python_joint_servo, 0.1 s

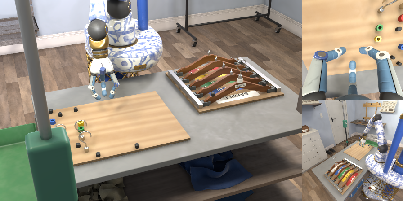R joints 31 26 5 121 7 20 97, 466 -184 114, 24 -3 -97, -63 -77 -13, 40, tips 0 -28 146, 24 14 146, -24 14 146. Torso joints 480. Base. Camera 1868 -476 921, -82 28 -51, 33 94 -2
arm.servo_j([0.542, 0.450, 0.082, 2.108, 0.128, 0.356, 1.686])
arm.gripper.move(0.040)
arm.move_thumb(0.000, -0.028, 0.146)
arm.move_index(0.024, 0.014, 0.146)
arm.move_middle(-0.024, 0.014, 0.146)
torso.move(0.480)
base.move(0.000, 0.000, 0.000)

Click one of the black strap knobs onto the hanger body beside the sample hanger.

arm.servo_j([0.624, 0.471, 0.050, 2.070, 0.098, 0.460, 1.614])
arm.move_index(0.025, 0.014, 0.146)
